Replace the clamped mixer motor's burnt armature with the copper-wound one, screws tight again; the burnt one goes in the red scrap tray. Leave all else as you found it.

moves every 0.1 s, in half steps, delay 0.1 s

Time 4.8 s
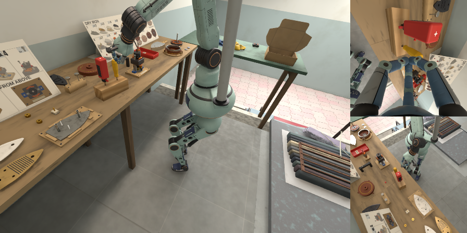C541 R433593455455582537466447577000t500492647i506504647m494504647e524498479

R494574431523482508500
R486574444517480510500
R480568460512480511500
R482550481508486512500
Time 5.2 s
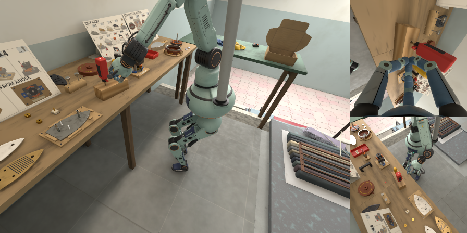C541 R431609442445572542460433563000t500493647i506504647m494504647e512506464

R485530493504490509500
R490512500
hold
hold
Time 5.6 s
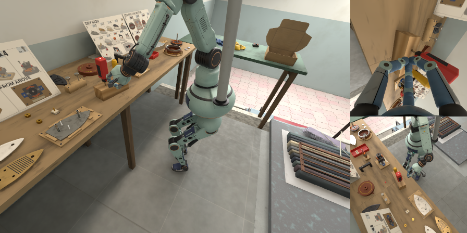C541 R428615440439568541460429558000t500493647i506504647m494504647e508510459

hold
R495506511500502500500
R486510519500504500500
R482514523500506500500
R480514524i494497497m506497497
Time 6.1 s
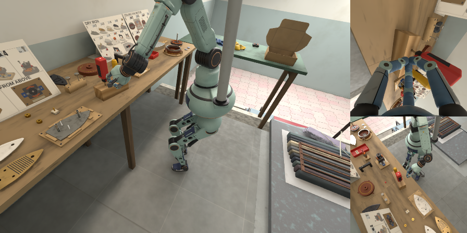C541 R427616442440568542461429559000t500493647i506504647m494504647e507511460

R481512518500502500500
R485510513
R487510509i495496497
R488508508m505496497
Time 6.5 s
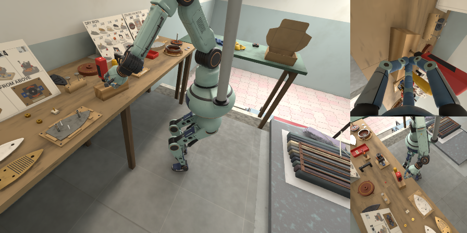C541 R422619446441568543462429560000t500493647i506504647m494504647e503513460

R492504506
hold
hold
hold
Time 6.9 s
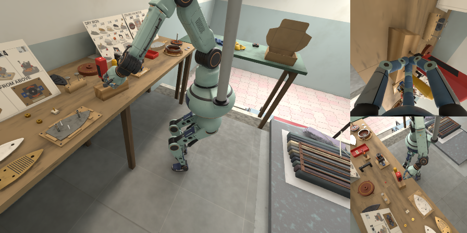C541 R421620447441568543462429560000t500493647i507504647m493504647e503513460

R508494494t500501499i498499498m502499498
R518488487t500486500i511506500m489506500
R535476476t500476500i524514500m476514500
R544462469499498496500t500468500i528516500m472516500
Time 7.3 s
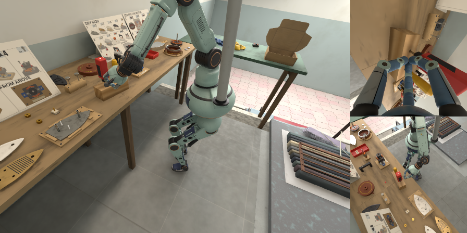C541 R424618445441568543462429560009t500486647i510506647m490506647e504512460

R536436475498490480500i523513500m477513500
R520418486497482463500i512507499m488507499
R505410497495476457500
R497412502493472459500
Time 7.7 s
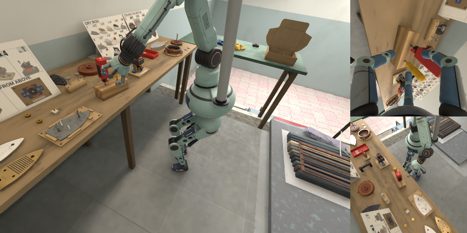C541 R431603441450578536445438556066t500459647i535520647m465520647e513505465

R487414506493470459500
R480418509491470460500
R469424514490470461500
R459432521488468465500
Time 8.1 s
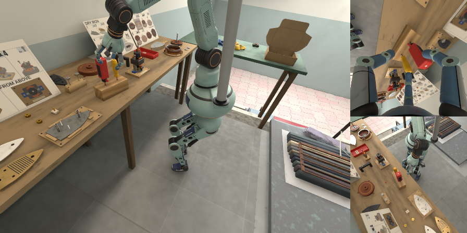C541 R427583442472594521416466542067t500458647i536521646m464521646e516502474

R443448530486466466500
R432466535486466469500
R432498535485468471500
R443526530487472477500
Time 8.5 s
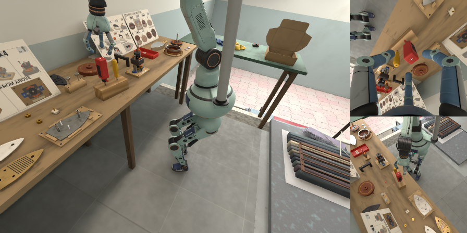C541 R416575448490599507404488524067t500458647i536521646m464521646e506507474

R463534521491480484500
R485528510496488491500
R497516502
hold
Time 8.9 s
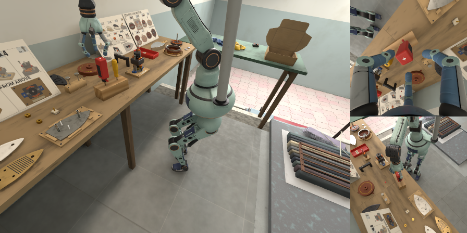C541 R410581451500600500401500511067t500458647i536521646m464521646e494516475

hold
hold
R510498498502504503500t500512500i490494500m510494500
R523498491505508507500
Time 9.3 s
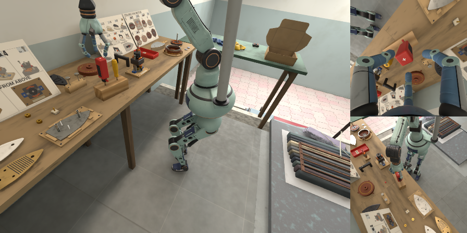C541 R410582451500600500401500511067t500458647i536521646m464521646e493516475

R543498482509516513500t500513500i490494500m510494500
R559502476514524520500t500513500i490494500m511494500
R567514473515530526500t500513500i490494500m510494500
R565528472515532529500t500513500i490494500m511494500
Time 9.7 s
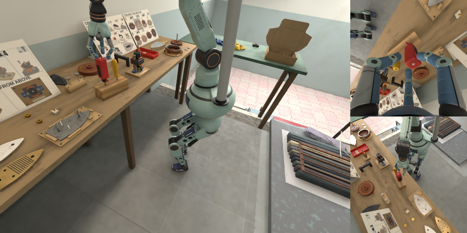C541 R420582447488599509404486525036t500476647i524513647m477513647e504508475

R558542475513532532500t500506500i489494500m511494500
R546552478512532535500t500506500i495498500m505498500
R535562483511532536500t500506500i495498500m505497500
R521570488509530538500t500506500i495497500m505497500
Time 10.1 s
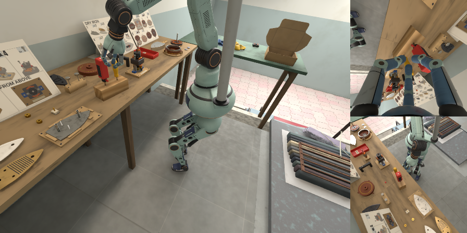C541 R431592443468592524419460544014t500486647i514508647m487508647e516501474

R508574494506526540500t500506500
R497576499504524541500t500506499i495497499m505497499
R486570505503522539500t500505499i495497499m505497499
R479560508502520535500i495497500m505497500
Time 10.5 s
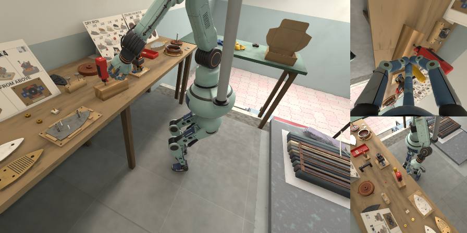C541 R431610442447576537447436556001t500493647i508505647m492505647e512506465

R480544509501514526500
R484528509500508517500t500504498i497498498m503498498
R492512506t500506497i494497496m506496496
Ri494497496
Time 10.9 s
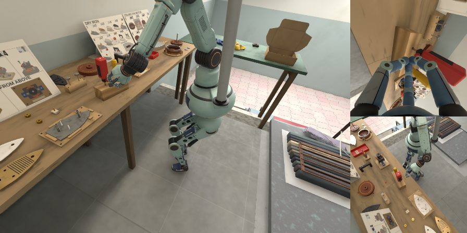C541 R428616444440568542460430559000t500493647i507504648m493504648e507510461

hold
Rt500506498
R499500503
R491502508
R481506515
R475512520
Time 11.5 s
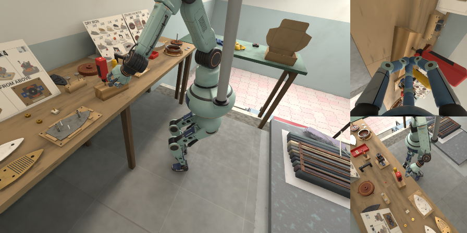C541 R427616445440568542460429559000t500494648i507505647m493504647e507510461

R473514521t500505497m505497497
R476512519i495497497
R481510515
R485508510t500504498
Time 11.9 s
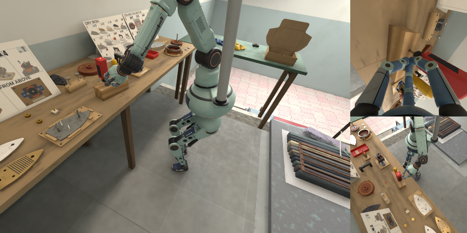C541 R421619449440568542460430559000t500494647i507505647m493505647e504512462

R487508509
R492506506
hold
Ri496498498
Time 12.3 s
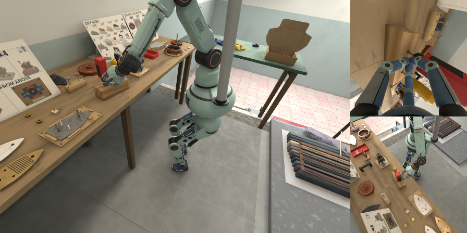C541 R419621451440568542460429559000t500494647i506504646m493505647e502513462

Rt500504497
R500500500t500503497m504498497
R507496495t500494500i505503500m496502499
R516488489t500476501i520512501m481511501
R535476476t500467500i528517500m472517500
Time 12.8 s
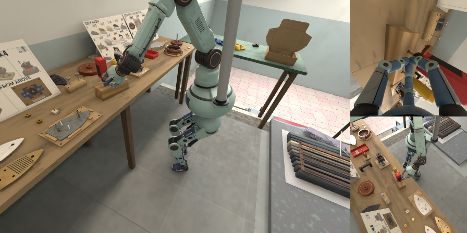C541 R420620450440568541460429559003t500491647i508505646m492505646e502513462

R548462467501498497500t500474499i526515500m474515500
R547440465499490481500t500483498
R537422472499482467500t500493500
R517412483498476458500t500496500
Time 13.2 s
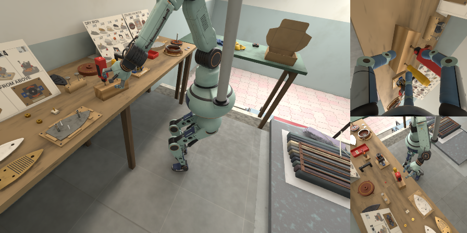C541 R429610443444573538451433556065t500459646i535521647m465521647e510507464

R500410493496472456500
R484410501495470457500t500501500i500499500
R475416510493470459500t500501500m500499500
R463424521490470461500
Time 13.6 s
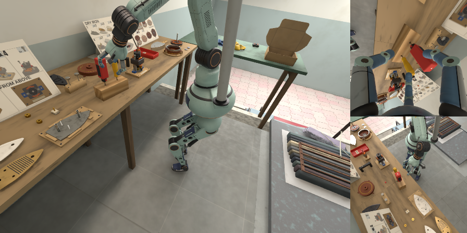C541 R429591442462589526423454545069t500458646i537521647m463522647e517501473

R452430529488468462500
R441448538488466465500
R434470546484464467500
R435500547485468471500
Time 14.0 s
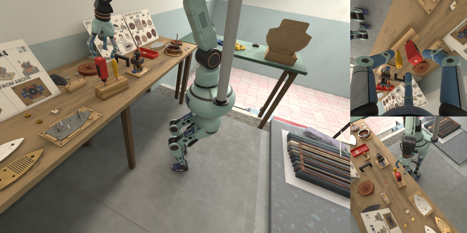C541 R419578448484598511405482526068t500458646i537521647m463521647e510504475

R445526543488472476500
R466534528491480484500
R486528512494490492500
R498514504498496497500
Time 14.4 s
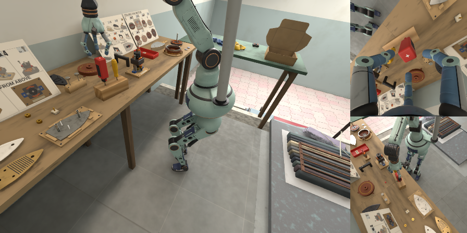C541 R409582456499600500400499509068t500458646i537521647m463521647e495514476

hold
hold
R500512500
R500524500499502498500
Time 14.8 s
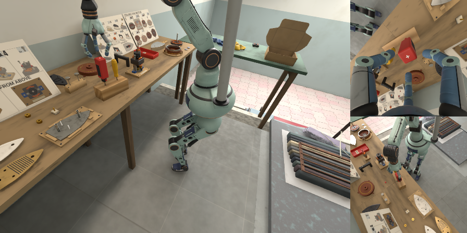C541 R409583456500600500400500508068t500458646i537521647m463521647e494515477

R503540501
R503556501499500498500
R503566501
R500570500t500505500i495498500m504498500
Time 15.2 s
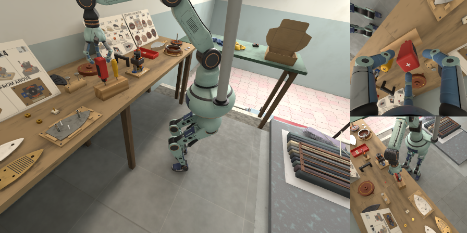C541 R410594456501600499400501509068t500458646i537521647m463521647e493516477

R499568498
R502566499m504498500
R502554499t500506499i492495498m508495498
R500540500t500501500i499499500m501500500
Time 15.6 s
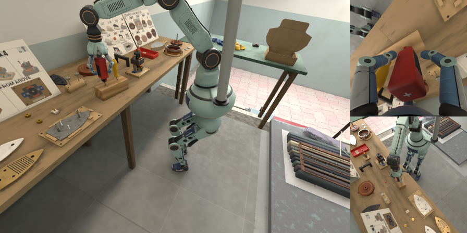C541 R410608456501600499400502509059t500463647i532519647m467519647e490519476

R500526500m501500500
R500518500m498501501
hold
hold
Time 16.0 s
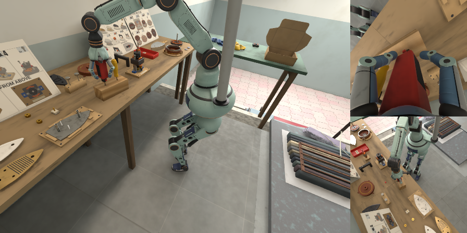C541 R410613456501600499400501509056t500464646i531518647m469518646e489520476

Rt500505500i496498500m504498500
R500504500
Rt500505500i496497500m504498500
Rt500499500i496497500m504498500
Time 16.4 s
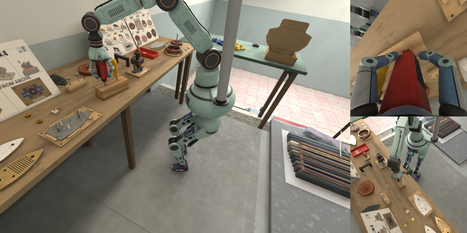C541 R410613456501600499400501509050t500467647i528517647m472516647e489520476

Ri496497500m504498500
Ri495498500m504497500
Ri495498500m500500499
Ri495498500m499500500
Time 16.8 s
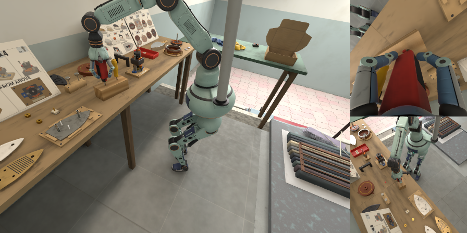C541 R410613456501600499400501509046t500465647i524514647m474515647e489520476

Rt500501500i499499500m502499500
Rt500511497i487493494m515491495
Rt500522492i476486486m527485487
Rt500528488i468481478m534481479
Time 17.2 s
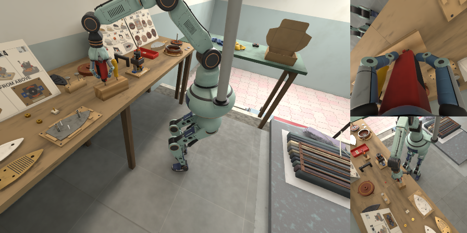C541 R410613456501600499400501509042t500467646i522513646m475515647e489520476

hold
Rt500525489m531480480
R501504502i469483480
hold
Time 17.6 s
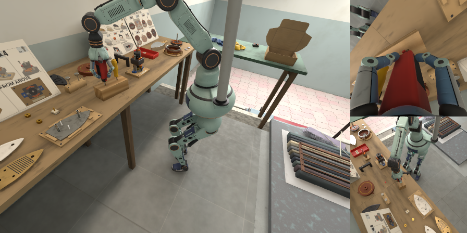C541 R410613456501600499400501509039t500469646i521512646m477515646e489520476

hold
R501492502
R501476502
R499450503
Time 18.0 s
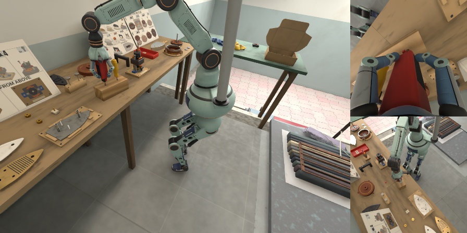C541 R410612456501600499400501509039t500469646i521512646m476515646e489520476

R501430502
R501420502
R499420503
R498422504500498500500
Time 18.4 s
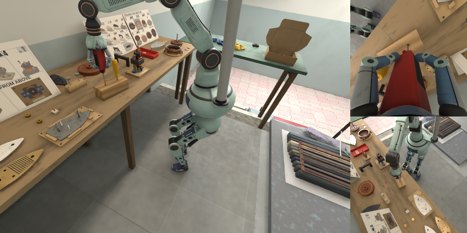C541 R410598456501600499400501509039t500469646i521512646m476515646e492517477

R498422508500490500500
R498426533500472500500
R495430559500454500500
R500438578500444500500
